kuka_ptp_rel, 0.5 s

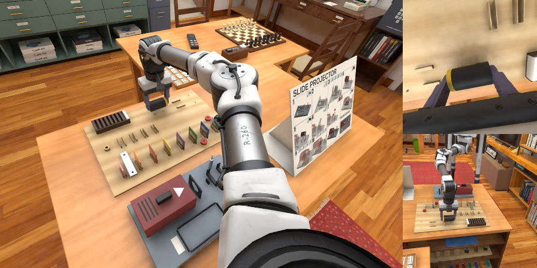R joints 26 91 -105 52 -80 79 8, 915 -9 51, 0 0 -100, -30 95 0, 70. Torso joints 665. Base. Camera 289 61 578, 61 -27 -75, -31 -95 9

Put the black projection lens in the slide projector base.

PTP_REL {A1 17.84, A2 7.06, A3 1.29, A4 30.36, A5 0.12, A6 -1.53, A7 11.56}
GRIP(62.7)
